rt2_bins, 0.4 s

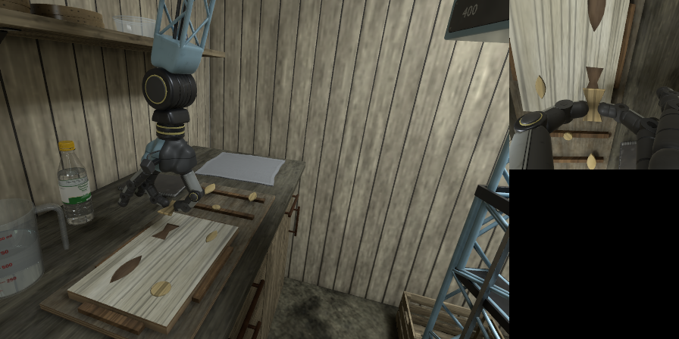R 734 -70 81, 5 -1 -100, 98 -21 6, 14, tips 0 -21 158, 30 110 168, 0 16 160, -30 111 168. Camera 516 498 402, 3 -94 -34, -100 -5 5

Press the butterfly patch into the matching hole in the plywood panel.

0 133 147 114 127 128 119 255 128 128 128 128 128 128 128 128 128 128 128 128
